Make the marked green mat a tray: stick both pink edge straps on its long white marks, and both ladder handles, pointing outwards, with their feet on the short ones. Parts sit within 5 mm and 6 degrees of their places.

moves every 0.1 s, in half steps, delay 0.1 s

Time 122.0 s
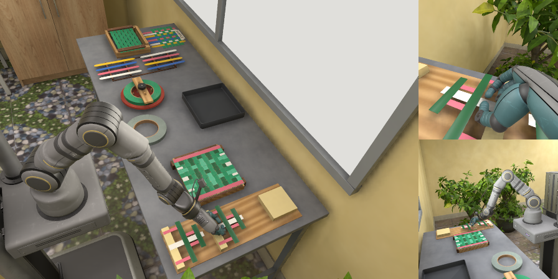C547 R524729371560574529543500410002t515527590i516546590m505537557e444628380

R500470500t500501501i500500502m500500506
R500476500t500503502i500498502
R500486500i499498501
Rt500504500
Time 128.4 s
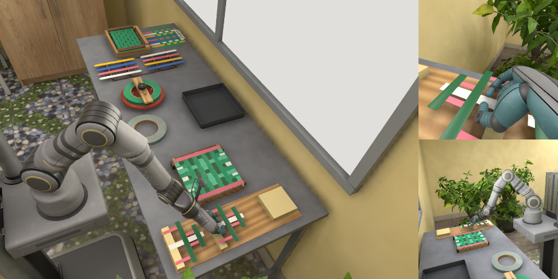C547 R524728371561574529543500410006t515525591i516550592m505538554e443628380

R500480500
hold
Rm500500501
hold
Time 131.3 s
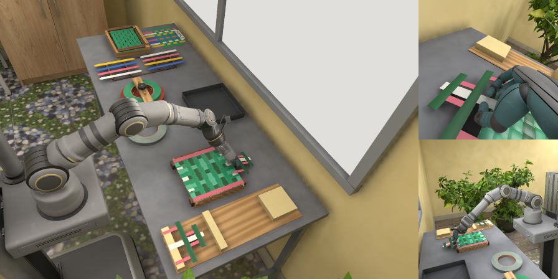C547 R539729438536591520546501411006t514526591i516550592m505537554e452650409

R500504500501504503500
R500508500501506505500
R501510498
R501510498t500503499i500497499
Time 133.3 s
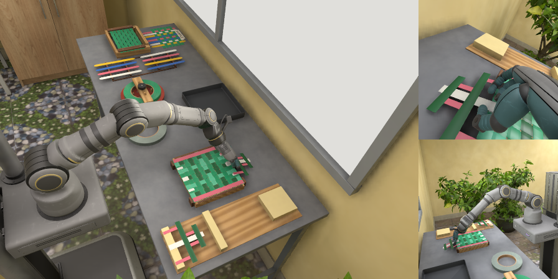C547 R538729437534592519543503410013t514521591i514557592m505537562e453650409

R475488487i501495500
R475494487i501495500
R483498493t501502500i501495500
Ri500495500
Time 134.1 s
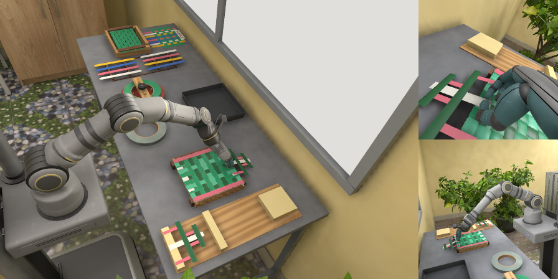C547 R533727435534592519543503410001t515528591i515548592m505537562e450644408

Rt500500499i500498499
Rt500502498i501496498m500500499
Rt500500499i500499499m500500501
Rt500503499i500498499m500500499
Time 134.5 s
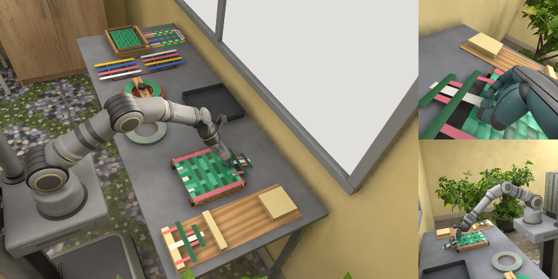C547 R533727435534592519543503410000t515531590i516545591m505537562e450644408

R501506498t501505498i501496498m500500497
R501512498t501506498i501495498m500500497
R501514498t500500501i500502501m500500501
R500512500m500500502
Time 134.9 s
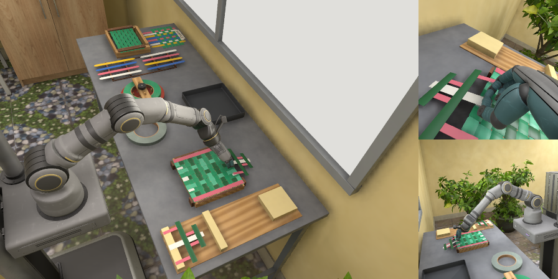C547 R533728435534592519543503410000t515534589i516543590m505537559e450645408

R500510500
R500508500i499502501m500500501
R501508498m500500501
R501508498
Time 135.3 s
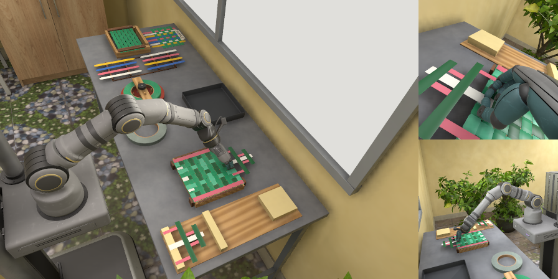C547 R533730435534592519543503410000t515533590i516546591m505537562e451646408

hold
Rt499499501
hold
Ri499502502
hold
R499504497i499503502
R497482494t499498502
R491456483t499495501i499506502
R479430457501500498500t499489501i498511501
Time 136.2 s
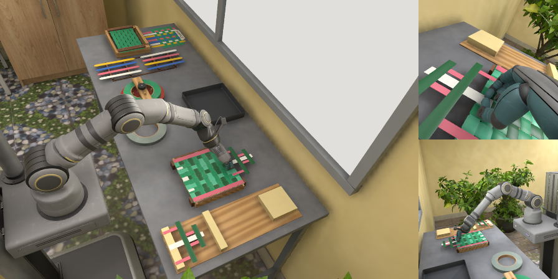C547 R533729435534592519543503410000t515532591i515548592m505537562e451646408

R465422430t500489500i499511499
R453432407502500497500i499507499
R447448394500500496500t500496499
R442466386500500496500
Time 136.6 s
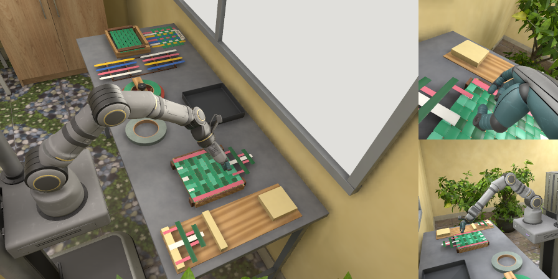C547 R527716423536591520544503410014t514521591i514558592m505537562e444632401

R440478385500500496500
R438488384502500497500
R439494383502500497500
R440502381500502496500
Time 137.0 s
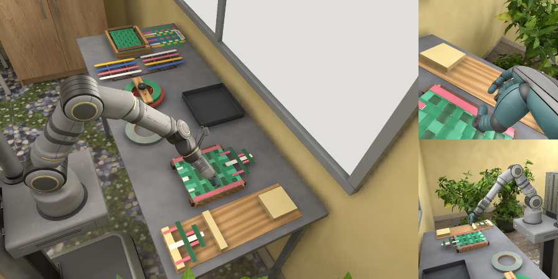C547 R516712402539590521544502410015t514520590i514559592m505537562e432620392

R441506384500502496500
R441512384500500496500
R440518385500500496500
R440526385
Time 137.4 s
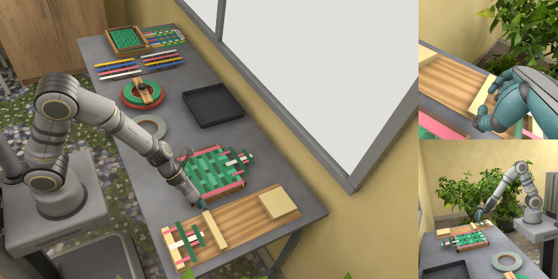C547 R506713381542588522544501410015t514520590i514559592m505537562e422614386

R442532389500500496500
R447540397
R453548410502500497500
R466550436
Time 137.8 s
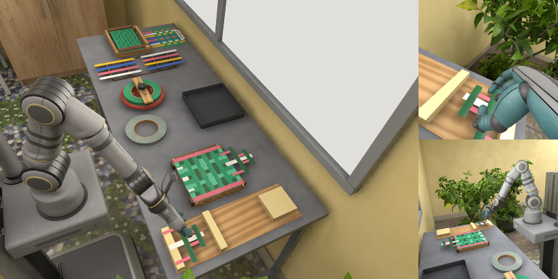C547 R495719362544587522544500410015t514520590i514559592m505537562e419613381

R480546460
R491530483
hold
hold
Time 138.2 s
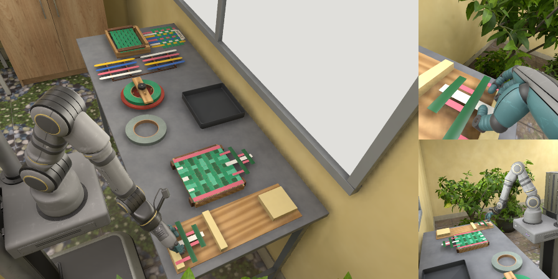C547 R492726355545587522544501410015t514520590i514559592m505537562e425616376

hold
hold
R500508500498500499500
R500518500t500502501i500498500
R500524500t500502500i500498499
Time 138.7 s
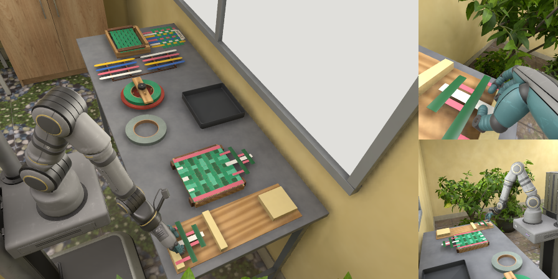C547 R491727355545587522544500410015t514520590i514559592m505537562e426616376

R503520499i500498500
R501516498i500498499
R501510498t500503499i500496499m500500498
R500506500t500500501i500500501m499500500
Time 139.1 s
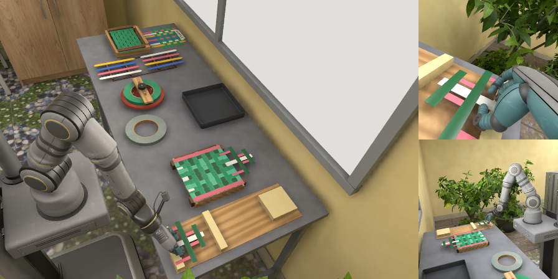C547 R491731355545587522544500410011t514522590i514556591m505537562e430618375

Rt500500501i500501501m500500501
Rm500500501
Rt500502500i500497500
Rt501505500i501495500
Ri501495500
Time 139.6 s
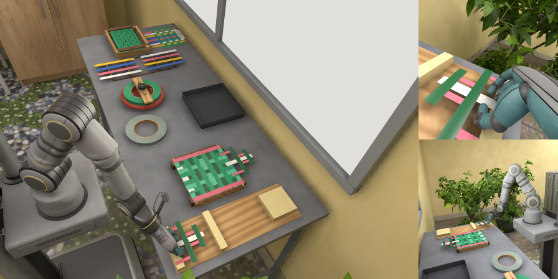C547 R491731355545587522544500410010t514523591i514556592m505537562e431619375

Rt500502500i500494500
Rt500498500i500495500
Rt500498499i500498499
Rt500501498i500498498
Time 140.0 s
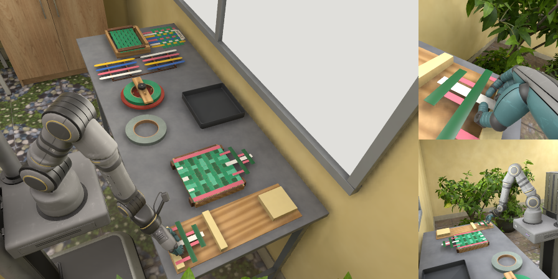C547 R491731355545587522544500410006t515525591i515550593m505537562e431619375

Rt500504498i501497498m500500498
Rm500500497
Rt500504499i501496498
Rt500502499m500500497
Ri500497499m500500497
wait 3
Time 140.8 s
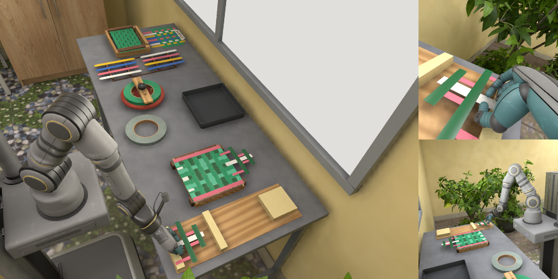C547 R491731355545587522544500410005t515525590i515550592m505537557e431619375

hold
R502502501
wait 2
R502500501t500503499i501496498
Rt500506498i501493497m500500499
R502498501t501508497i502492496m500500498
R502496501t500504498i501494497
Ri501495497m500500498
R502494501t501505498i501494497m500501498
Rt501506497i501493496
Rt501507497i501492496
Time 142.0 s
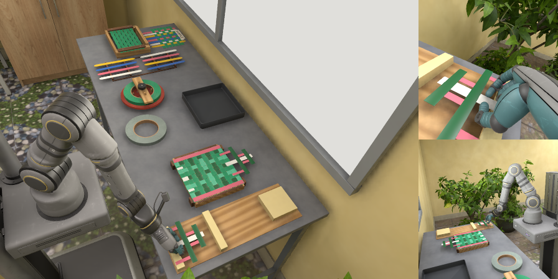C547 R492731355545587522544500410005t514525591i515550592m505537554e430619375

R500500500t501504498i501495497m500500499
Rt500504498
hold
hold
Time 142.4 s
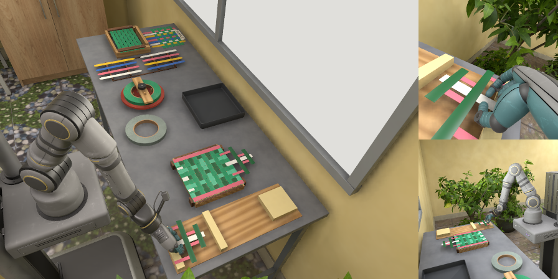C547 R491730355545587522544500410006t515525591i515550592m505537553e430618375

R500494500
R500490500t500503499i500496498m500500501
R500482500
R502476501
